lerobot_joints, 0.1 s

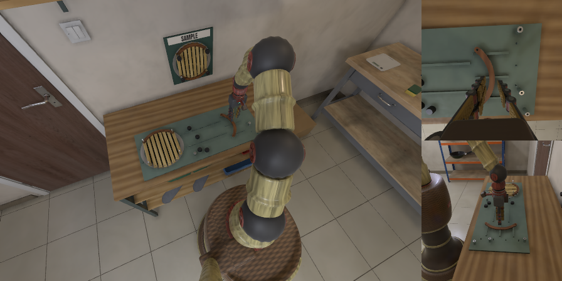R joints 24 30 28 84 1 37 -23, 596 -253 90, 1 0 -100, -3 -100 0, 29. Torso joints 243. Camera 40 159 939, 46 -21 -86, -41 -91 0
{"j1.pos": 24.3, "j2.pos": 30.1, "j3.pos": 27.9, "j4.pos": 83.9, "j5.pos": 0.8, "j6.pos": 37.3, "j7.pos": -23.5, "grip.pos": 22, "t1.pos": 242.7}

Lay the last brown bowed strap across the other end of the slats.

{"j1.pos": 24.2, "j2.pos": 30.5, "j3.pos": 28.1, "j4.pos": 83.8, "j5.pos": 0.1, "j6.pos": 36.7, "j7.pos": -22.5, "grip.pos": 22, "t1.pos": 242.7}
